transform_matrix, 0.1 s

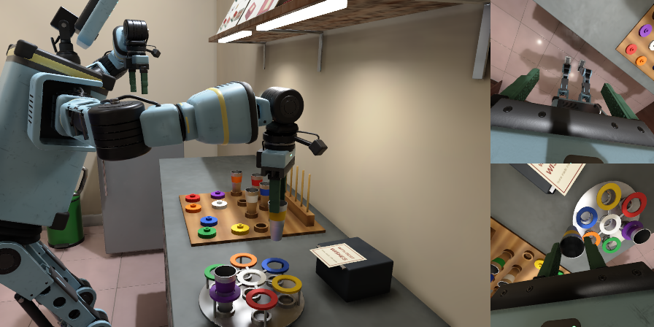R 358 -681 173, 1 0 -100, -80 -60 -1, 40. L 348 114 364, 0 0 -100, 0 -100 0, 110. Base. Camera -129 -1251 456, 56 79 -26, 82 -57 1
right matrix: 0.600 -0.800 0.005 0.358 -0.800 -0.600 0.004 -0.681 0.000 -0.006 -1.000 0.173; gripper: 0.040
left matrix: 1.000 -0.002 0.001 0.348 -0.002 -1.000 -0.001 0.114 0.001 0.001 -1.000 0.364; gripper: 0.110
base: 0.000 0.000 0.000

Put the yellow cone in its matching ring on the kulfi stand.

right matrix: 0.497 -0.868 0.008 0.334 -0.868 -0.497 -0.005 -0.725 0.009 -0.004 -1.000 0.181; gripper: 0.001
